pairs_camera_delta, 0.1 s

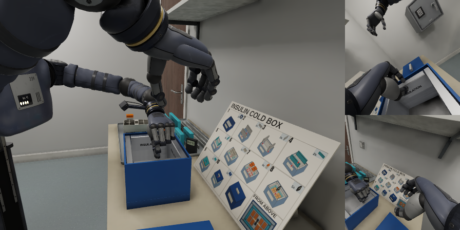R 9 -36 366, 0 72 69, 85 -36 38, 44, tips 15 17 124, 21 76 125, 4 76 125, -13 76 121, -27 79 109. L -45 115 628, 9 98 -17, -25 18 95, 3, tips 15 -34 123, 16 -59 125, 6 -44 74, -10 -41 66, -22 -39 59. Base. Camera 435, 2 -96 -27

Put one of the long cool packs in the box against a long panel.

R: position x=+0 y=-1 z=+1 rotation rx=+0.0 ry=-0.1 rz=-0.1 grip=-1 thumb thumb_x=+0 thumb_y=+0 thumb_z=-1 middle middle_x=+0 middle_y=-1 middle_z=+0 ring ring_x=+0 ring_y=+0 ring_z=+0 little little_x=+0 little_y=+0 little_z=+0 | L: position x=+1 y=-27 z=+16 rotation rx=+0.7 ry=-2.8 rz=-1.1 grip=+11 thumb thumb_x=+0 thumb_y=+9 thumb_z=+1 index index_x=-1 index_y=-9 index_z=+1 middle middle_x=+0 middle_y=+0 middle_z=+1 ring ring_x=+0 ring_y=+0 ring_z=+1 little little_x=+0 little_y=+0 little_z=+0 | base forward=+0 left=+0 turn_left=+0.0
